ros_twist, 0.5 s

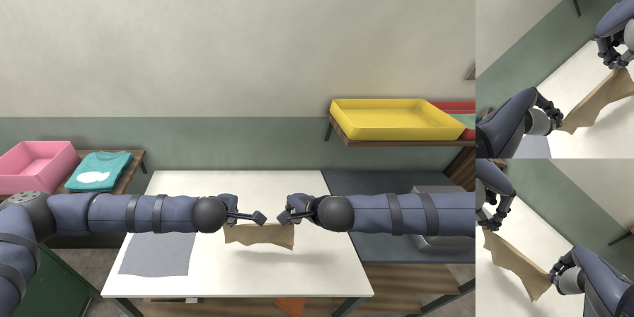R 497 -159 175, 3 5 -100, 99 15 4, 0, tips 16 48 122, 18 59 126, 3 46 121, -10 43 56, -22 42 51. L 497 18 175, 4 -5 -100, -99 15 -4, 0, tips 14 -40 125, 24 -49 125, 6 -52 126, -10 -43 56, -22 -42 51. Base. Head 0 40. Camera 135 0 722, 77 0 -64, 0 -100 0

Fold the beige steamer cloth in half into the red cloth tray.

right_twist: {linear: {x: 0.000, y: 0.004, z: 0.004}, angular: {x: 0.00, y: 0.00, z: 0.00}}
right_gripper: {position: 0.000}
right_thumb: {thumb_x: 0.000, thumb_y: 0.000, thumb_z: 0.000}
right_index: {index_x: 0.000, index_y: 0.000, index_z: 0.000}
right_middle: {middle_x: 0.000, middle_y: 0.000, middle_z: 0.000}
right_ring: {ring_x: 0.000, ring_y: 0.000, ring_z: 0.000}
right_little: {little_x: 0.000, little_y: 0.000, little_z: 0.000}
left_twist: {linear: {x: 0.002, y: 0.002, z: 0.004}, angular: {x: 0.00, y: 0.00, z: 0.00}}
left_gripper: {position: 0.000}
left_thumb: {thumb_x: 0.000, thumb_y: 0.000, thumb_z: 0.000}
left_index: {index_x: 0.000, index_y: 0.000, index_z: 0.000}
left_middle: {middle_x: 0.000, middle_y: 0.000, middle_z: 0.000}
left_ring: {ring_x: 0.000, ring_y: 0.000, ring_z: 0.000}
left_little: {little_x: 0.000, little_y: 0.000, little_z: 0.000}
cmd_vel: {linear: {x: 0.000, y: 0.000}, angular: {z: 0.000}}
head: {pan: 0.00, tilt: 0.00}
